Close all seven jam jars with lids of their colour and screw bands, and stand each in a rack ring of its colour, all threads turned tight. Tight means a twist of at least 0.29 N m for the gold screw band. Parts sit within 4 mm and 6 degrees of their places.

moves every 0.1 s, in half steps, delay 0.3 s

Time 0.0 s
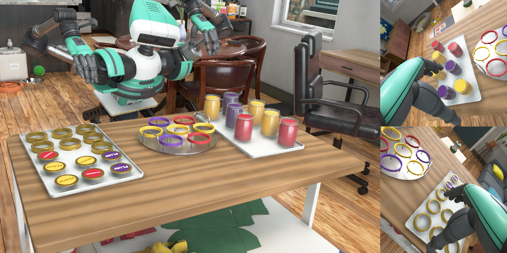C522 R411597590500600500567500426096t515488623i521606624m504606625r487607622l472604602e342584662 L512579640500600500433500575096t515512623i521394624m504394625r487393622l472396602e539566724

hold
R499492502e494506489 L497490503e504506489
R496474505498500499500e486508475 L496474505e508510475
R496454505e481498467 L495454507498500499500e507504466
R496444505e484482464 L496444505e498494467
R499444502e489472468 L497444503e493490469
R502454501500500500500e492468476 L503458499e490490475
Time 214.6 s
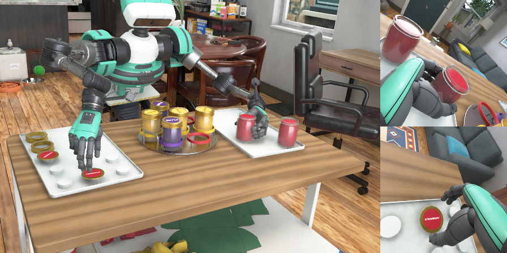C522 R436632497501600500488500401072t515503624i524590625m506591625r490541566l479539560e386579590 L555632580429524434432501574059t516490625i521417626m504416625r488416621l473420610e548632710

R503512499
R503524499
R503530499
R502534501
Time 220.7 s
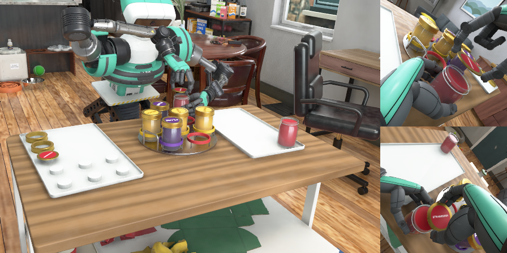C522 R495614628500600499580499440060t515509624i524584625m506585625r490540564l478539558e404554598 L495634632408524470469502595059t516491624i521417626m504416625r487416622l474420609e548629753

hold
hold
hold
R498504499
R500510500
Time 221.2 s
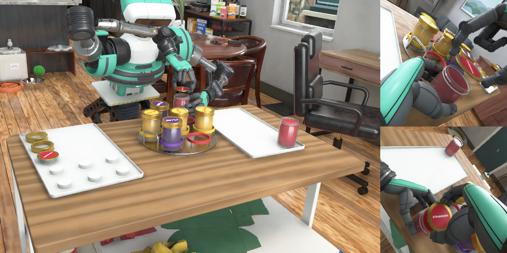C522 R497614631501600499581499442060t515509624i524584625m506585625r490540564l478539558e406553598 L495634632408524470469502595059t516491624i521417626m504416625r487416621l473420609e548629753

R499518502
R499522502
R499524502
R500522500
R500516500
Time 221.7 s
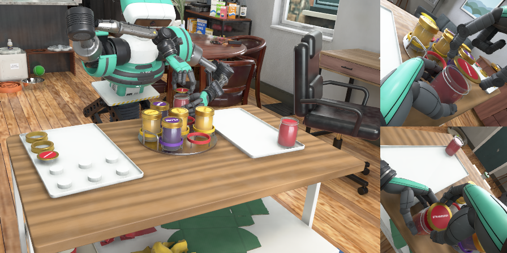C522 R497616631501600499581499442060t515509624i524584625m506585625r490540564l478539558e407554598 L495634632408524470469502595059t516491624i521417626m504416625r487416621l473420609e548629753

R500510500
Rt500501500
Rt500499500i500501500m500501500 L500504500
Rt500498500i500502500m500502500
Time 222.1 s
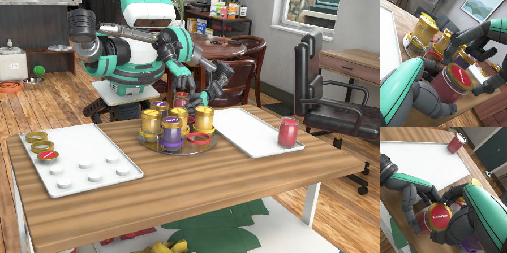C522 R496621631501600499581499442060t515509624i524584625m506585625r490540564l478539558e408556597 L495634632408524470469502595059t516491624i521417626m504416625r487416621l473420609e548629753

Rt500498500i500503500m500503500
Rt500497500i500504500m500503500
Rt500496500i500505500m500504500r500500501l500500501
Rr500500502
Lt500459490l497500500
Rm500501500l501500501
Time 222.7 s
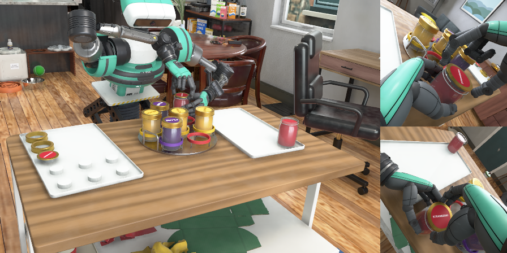C522 R496621631501600499581499442065t515507624i524587625m506587625r490540564l478539558e408556597 L495634632408524470469502595059t516491624i521417626m504416625r487416621l473420609e548629753

hold
hold
R498492499
R495484497t500497500i500503500m500503500
R481470488501498498500t500496500
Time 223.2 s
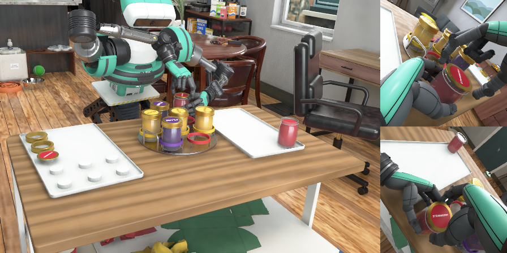C522 R496621631501600499581499442072t515503624i524590625m506590625r490540566l479539559e408556597 L495634632408524470469502595059t516491624i521417626m504416625r487416621l472420609e548629752

R463462476501496498500t500497500i500503500m500503500e433504498
R437454462500494500500e398516497
R415452451499492502500e374534500
R402452442500490500500e357558509
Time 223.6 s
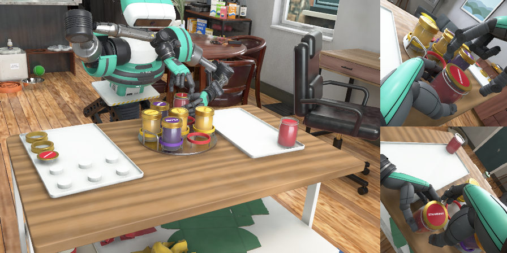C522 R494617630501600499582498442077t515500624i524593625m506593625r490540566l479539559e405556597 L495634632408524470469502595059t516491624i521417626m504416625r487416621l472420609e548629752

R399456438502490501500e361580513
R396464436502490501500
R394474435499490502500
R392486436499490502500 Lt499459490m501514497l499500500
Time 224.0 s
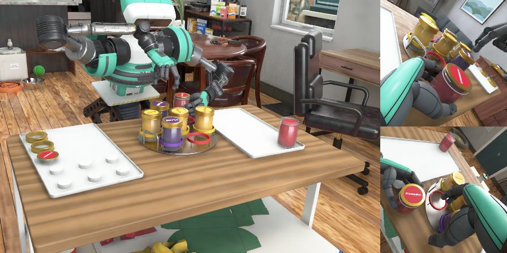C522 R477608620502600499585498447078t515500624i524594625m506594625r490540566l479539559e381562597 L495634632408524470469502595059t516491624i521417626m504416625r487416621l472420609e548629752

R390498435499490502500
R392512436501490503500
R393524434501490503500
R393534437499490502500
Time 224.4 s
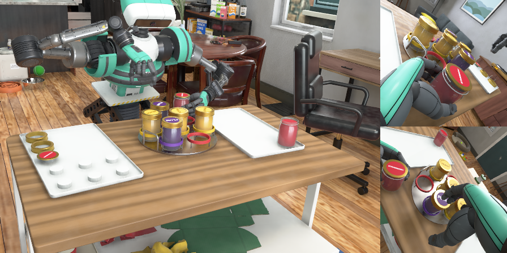C522 R456603607502600499588497453078t515500624i524594625m506594625r490540566l479539559e356582605 L495634632408524469469502595059t515491624i521417626m505416625r487416621l473420609e549629752

R395540438499490502500e461578580
R395544438499490502500e475570572
R398544437499488502500e482556565
R397544439501488503500e485542557
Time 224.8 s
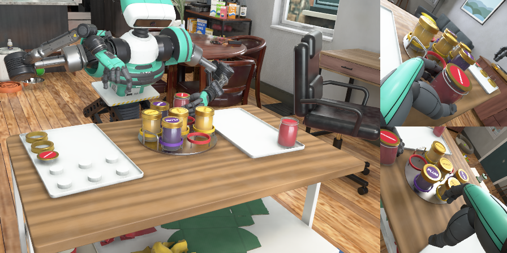C522 R434609594503600499591497460078t515500624i524594625m506594625r490540566l479539559e341600621 L495634632408524469469502595059t515490624i521417626m505416625r487416621l473420609e549629752

R397542439499490502500e493532545
R397544439499490502500e496524533
R397542439499490502500e498514522
R397542439499490502500e500504507
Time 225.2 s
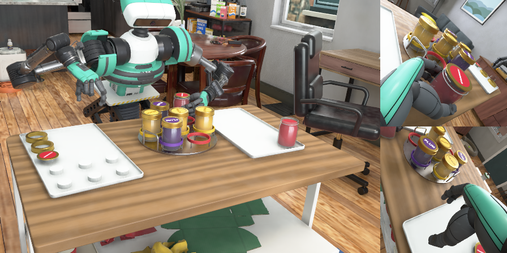C522 R413618582503600499594497467078t515500624i524594625m506594625r490540566l479539559e337612635 L495634632408524469469502595059t515490624i521417626m505416625r487416621l473420609e548629753

R397540439499490502500
R403540443499490502500e501496491
R415536448499490502500e502494485
R438526460e504494483
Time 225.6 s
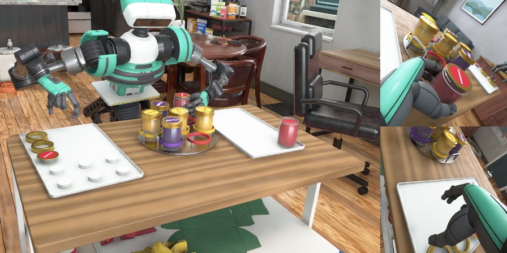C522 R392626569503600499596497474078t515500624i524594625m506594625r490540566l479539559e336616640 L495634632408524469469502595059t515490624i521417626m505416625r487416621l473420609e548629753

R460516474499496502500e502494489
R481506488
hold
hold
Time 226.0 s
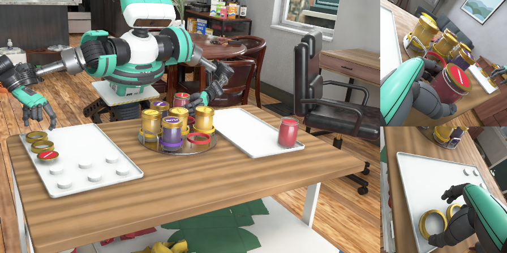C522 R376633560503600499598496479078t515500624i524594625m506594625r490540566l479539559e336615638 L495634632408524469469502595059t515490624i521417626m505416625r487416621l473420609e549629752

hold
hold
R500504500
R501512498
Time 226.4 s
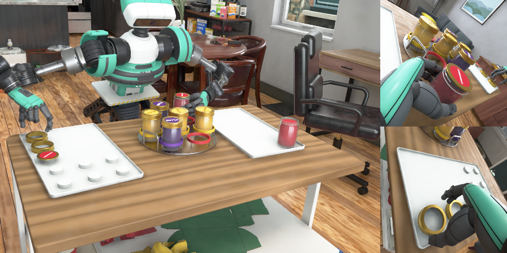C522 R375634559503600499598497480078t515500624i524594625m506594625r490540566l479539559e337615637 L495634632408524469469502595059t515490624i521417626m505416625r487416621l473420609e548629752

R503522499
R503530499
R500530500499498502500
R500526500
R500518500
